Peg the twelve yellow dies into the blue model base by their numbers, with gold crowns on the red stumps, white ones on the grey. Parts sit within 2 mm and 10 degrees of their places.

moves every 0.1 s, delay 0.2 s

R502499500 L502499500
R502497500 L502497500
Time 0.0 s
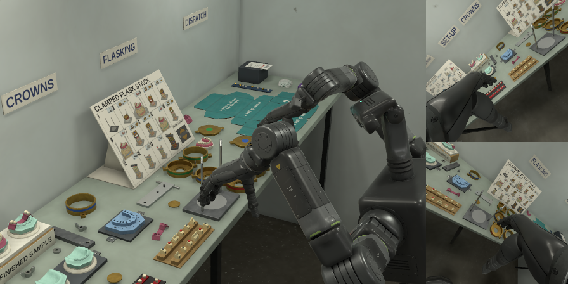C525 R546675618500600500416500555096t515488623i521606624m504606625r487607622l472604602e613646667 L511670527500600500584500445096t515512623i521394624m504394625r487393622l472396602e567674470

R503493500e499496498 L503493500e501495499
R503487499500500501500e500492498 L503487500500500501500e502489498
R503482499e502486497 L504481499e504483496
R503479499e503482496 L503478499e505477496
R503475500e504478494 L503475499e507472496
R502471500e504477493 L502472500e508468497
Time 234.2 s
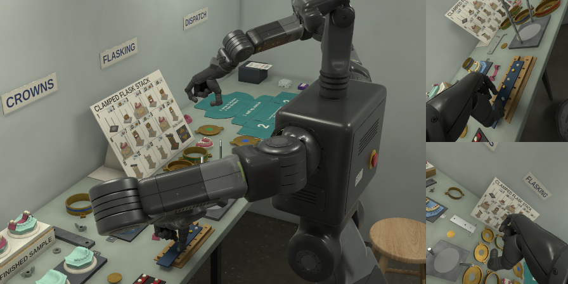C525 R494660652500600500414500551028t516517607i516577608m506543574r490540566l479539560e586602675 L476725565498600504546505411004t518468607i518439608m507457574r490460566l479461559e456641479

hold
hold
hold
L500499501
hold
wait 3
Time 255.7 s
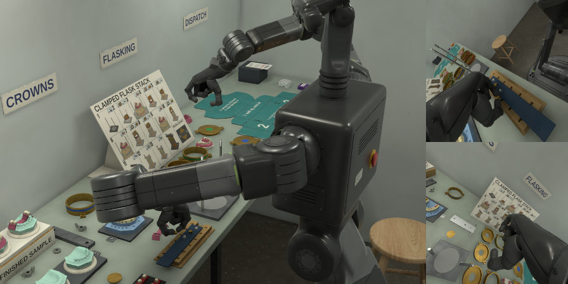C525 R494660652500600500414500551028t516517607i516577608m506543574r490540566l479539560e586602675 L473723579500600501425500434000t517465606i519445608m506456569r490459562l478461556e453643495

L445497546501484500500e502509541
L447497544501485500500e505509543
L451497541501486500500e508510546
L460501532501490501500
L470503525
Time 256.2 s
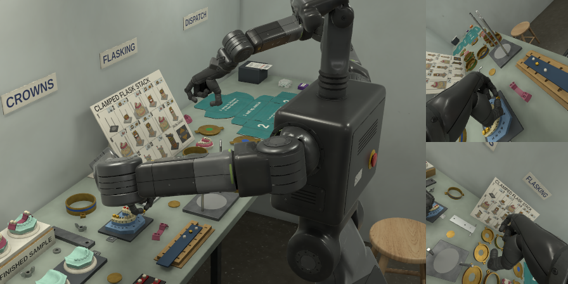C525 R493660653500600500414500551028t516517607i516577608m506543574r490540566l479539560e586602675 L448720600501600501444501417000t517465606i519445608m506456569r490459562l478461556e453645513

L484506513
L494505505
L499504499
hold
hold
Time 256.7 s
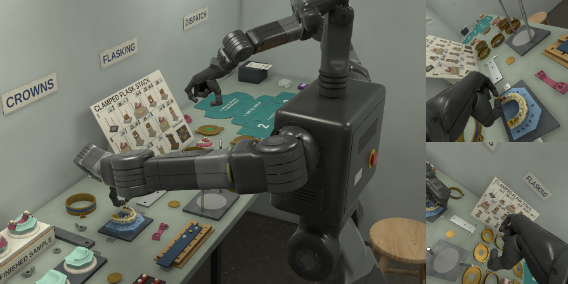C525 R494660653500600500414500551028t516517607i516577608m506543574r490540566l479539560e586602675 L435722611501600502451502413000t517465606i519445608m506456569r490459562l478461556e458650528

hold
hold
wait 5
L501498498
hold
hold
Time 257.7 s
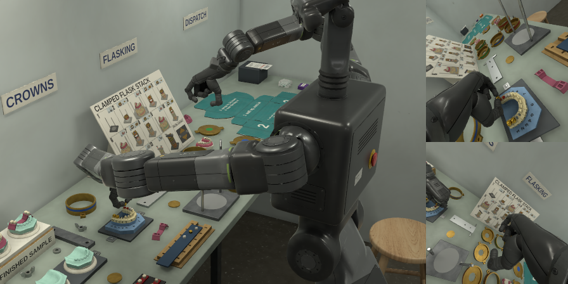C525 R494660653500600500414500551028t516517607i516577608m506543574r490540566l479539560e586602675 L435722611500600502451502413000t517465606i519445608m506456569r490459562l478461556e458650528

hold
L500500499500498499500
L499501499500497499500
L499502499500497499500
L500501499
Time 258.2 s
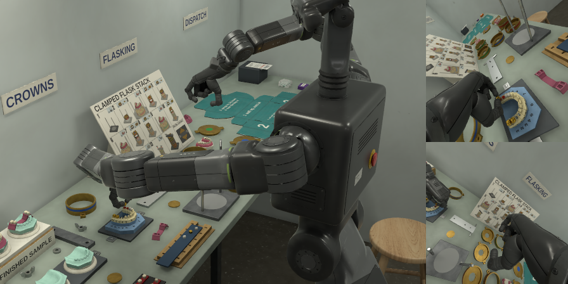C525 R494660653500600500414500551028t516517607i516577608m506543574r490540566l479539560e586602675 L435722611501600502452502412000t517465606i519445608m506456569r490459562l478461556e458650528

L501501499
L501501499
L501502499
L501502499
hold
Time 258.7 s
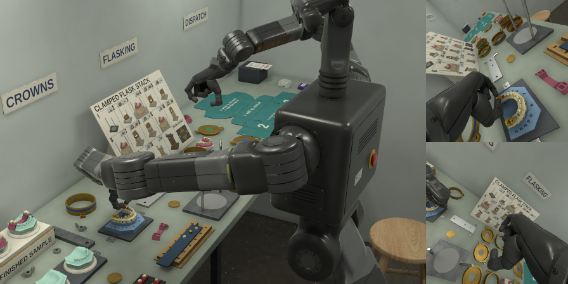C525 R494660653500600500414500551028t516517607i516577608m506543574r490540566l479539560e586602675 L435724611501600502454502411000t517465606i519445608m506456569r490459562l478461556e458651528

L500501498
hold
hold
hold
L501499499
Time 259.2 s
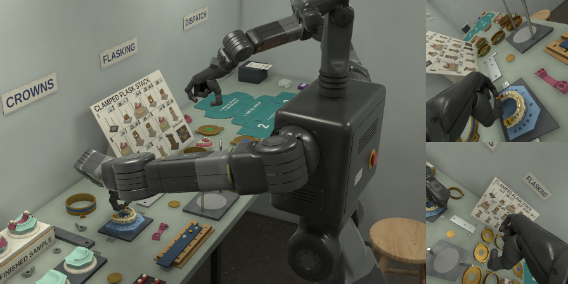C525 R494660653500600500414500551028t516517607i516577608m506543574r490540566l479539560e586602675 L435725611501600502454502411000t517465606i519445608m506456569r490459562l478461556e458652528

Lt500499500i500501500
Lt500501500i500499500
Lt500502500i500498500
Lt500503501i500497500
Lt500503500i499495500m500500501r500500501l500500501
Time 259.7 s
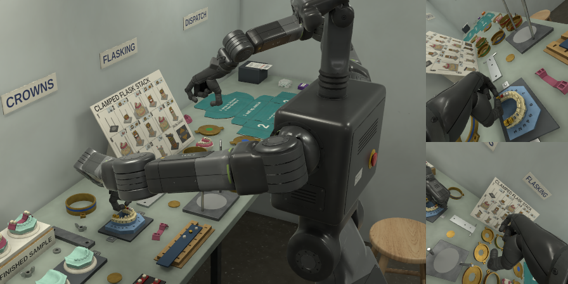C525 R494660653500600500414500551028t516517607i516577608m506543574r490540566l479539560e586602675 L435725611501600502454502411000t517465606i519444608m506456569r490459562l478461556e458652528

Lt500501500m500500502r500500502l500500502
hold
Lm500500502r500500502
Li500499500m500500502r500500502l501500502
Lm500500502
Lm500500502
hold
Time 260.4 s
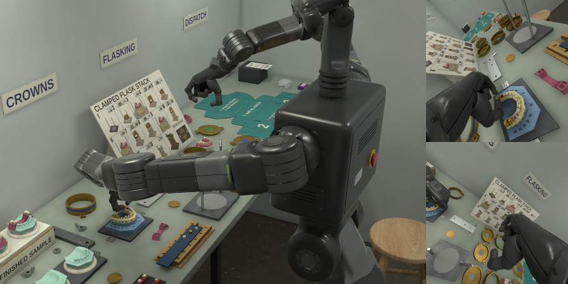C525 R494660653500600500414500551028t516517607i516577608m506543574r490540566l479539560e586602675 L435725611501600502454502411005t517467607i518438608m506457572r490459565l479461559e458652528

hold
L501497499t500499500i500501500
L501492499
L503487497500501500500
L513488490500503500500
L526492482500508500500e491489475
L542497472501519500500t500501500e491492470
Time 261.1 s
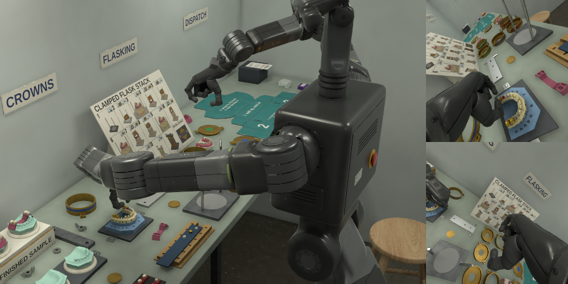C525 R494660653500600500414500551028t516517607i516577608m506543574r490540566l479539560e586602675 L436722611501600501453502412004t517467607i518439608m506457574r490459566l479461560e458651527

L553500466501531499500e495497473
L559503462501538498500e497502479
L560503461501541498500e498502486
L560503462501539498500
L555503465500534499500
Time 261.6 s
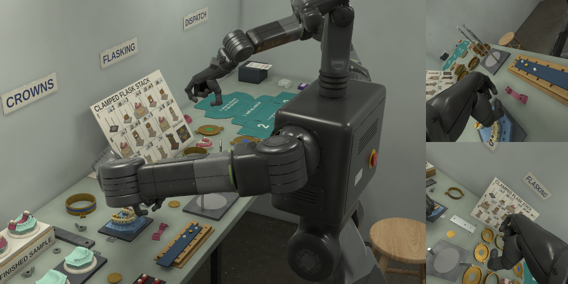C525 R494660653500600500414500551028t516517607i516577608m506543574r490540566l479539560e586602675 L458722596503600502421503439005t517468607i518439608m506457574r490459566l479461560e454648514

L546504471500523499500
L534505478500513499500e500501492
L519506487
L508505494
L502504498
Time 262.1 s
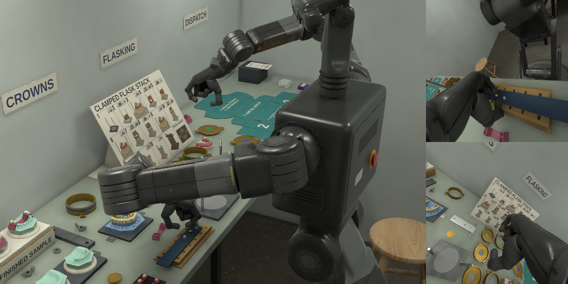C525 R494660653500600500414500551028t516517607i516577608m506543574r490540566l479539560e586602675 L480724582504600501403505476005t517468607i518439608m506457574r490459566l479461560e454649508

hold
hold
hold
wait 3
L500503499500498500500
L499507500500496500500
